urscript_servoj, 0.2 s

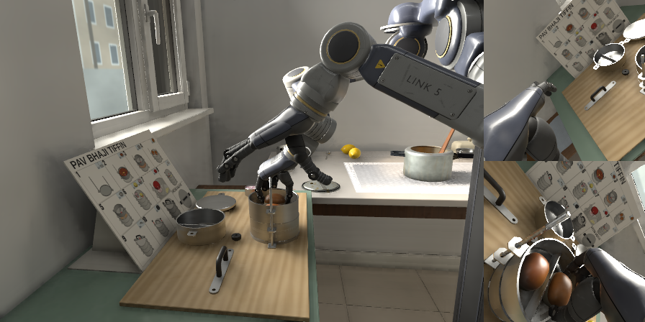R joints 9 72 -111 97 34 -92 96, 435 -29 99, -1 -27 -96, 100 -2 0, 35, tips 15 11 124, 15 77 125, 6 45 63, -10 43 56, -22 41 51. L joints 89 58 -78 126 58 -81 16, 402 290 245, 0 0 -100, -99 17 0, 96, tips 15 36 106, 21 -130 107, 4 -131 108, -13 -131 104, -31 -125 83. Torso joints 633. Base. Camera 354 830 429, 18 -95 -25, -98 -18 -5
servoj([0.1484, 1.2616, -1.9420, 1.6843, 0.5878, -1.5984, 1.6713]) # right
rq_move(163) # right
set_thumb([0.015, 0.011, 0.124]) # right
set_index([0.015, 0.077, 0.125]) # right
set_middle([0.006, 0.045, 0.063]) # right
set_ring([-0.010, 0.043, 0.056]) # right
set_little([-0.022, 0.041, 0.051]) # right
servoj([1.5559, 1.0089, -1.3551, 2.1924, 1.0056, -1.4217, 0.2812]) # left
rq_move(0) # left
set_thumb([0.015, 0.036, 0.106]) # left
set_index([0.021, -0.130, 0.107]) # left
set_middle([0.004, -0.131, 0.108]) # left
set_ring([-0.013, -0.131, 0.104]) # left
set_little([-0.031, -0.125, 0.083]) # left
set_torso([0.633])
set_base([0.000, 0.000, 0.0000])

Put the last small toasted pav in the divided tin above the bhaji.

servoj([0.1478, 1.2470, -1.9524, 1.6720, 0.5726, -1.5875, 1.6760]) # right
rq_move(204) # right
set_thumb([0.016, 0.026, 0.123]) # right
set_index([0.016, 0.062, 0.123]) # right
set_middle([0.006, 0.044, 0.063]) # right
set_little([-0.021, 0.040, 0.052]) # right
set_index([0.021, -0.130, 0.106]) # left
set_middle([0.004, -0.130, 0.108]) # left
set_ring([-0.013, -0.130, 0.105]) # left
set_little([-0.030, -0.126, 0.083]) # left
